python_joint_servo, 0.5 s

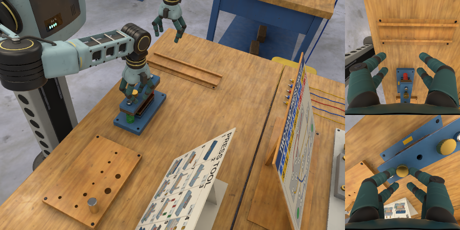R joints 101 26 -104 102 -82 79 -167, 435 -50 139, 0 0 -100, 49 87 0, 24, tips 19 -20 131, 19 20 131, -19 17 131, -19 -16 131. L joints 112 70 -106 123 -82 90 52, 398 263 191, 0 0 -100, 100 1 0, 66, tips 19 41 131, 19 -41 131, -19 -41 131, -19 41 131. Torso joints 744. Camera 791 -629 803, -24 62 -74, 90 43 7
right.servo_j([1.767, 0.456, -1.822, 1.788, -1.432, 1.371, -2.909])
right.gripper.move(0.024)
right.move_thumb(0.019, -0.020, 0.131)
right.move_index(0.019, 0.020, 0.131)
right.move_middle(-0.019, 0.017, 0.131)
right.move_ring(-0.019, -0.016, 0.131)
left.servo_j([1.947, 1.219, -1.847, 2.144, -1.425, 1.567, 0.914])
left.gripper.move(0.066)
left.move_thumb(0.019, 0.041, 0.131)
left.move_index(0.019, -0.041, 0.131)
left.move_middle(-0.019, -0.041, 0.131)
left.move_ring(-0.019, 0.041, 0.131)
torso.move(0.744)

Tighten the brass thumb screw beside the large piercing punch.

right.servo_j([1.793, 0.486, -1.844, 1.849, -1.429, 1.361, -2.196])
right.gripper.move(0.007)
right.move_thumb(0.019, -0.012, 0.129)
right.move_index(0.019, 0.010, 0.129)
right.move_middle(-0.019, 0.011, 0.129)
right.move_ring(-0.019, -0.009, 0.129)
left.servo_j([1.948, 1.220, -1.847, 2.145, -1.425, 1.568, 0.914])
left.gripper.move(0.067)
left.move_thumb(0.019, 0.042, 0.131)
